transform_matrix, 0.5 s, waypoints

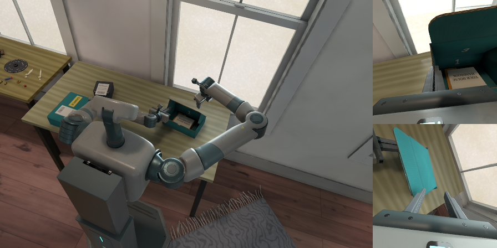R 701 -166 1051, 38 8 -92, 84 -44 31, 62. L 691 54 892, 90 -6 -43, -6 -100 1, 2. Base. Camera -386 -384 2178, 61 17 -77, 39 -92 11
right matrix: 0.378 0.844 0.380 0.701 0.895 -0.438 0.083 -0.166 0.236 0.308 -0.921 1.051; gripper: 0.062
left matrix: 0.431 -0.059 0.901 0.691 -0.015 -0.998 -0.058 0.054 0.902 0.012 -0.431 0.892; gripper: 0.002
base: 0.000 0.000 0.000

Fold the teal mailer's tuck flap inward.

right matrix: 0.067 0.975 0.213 0.700 0.998 -0.066 -0.011 -0.090 0.004 0.213 -0.977 1.051; gripper: 0.068
left matrix: 0.437 -0.057 0.897 0.692 -0.016 -0.998 -0.056 0.055 0.899 0.010 -0.438 0.891; gripper: 0.000
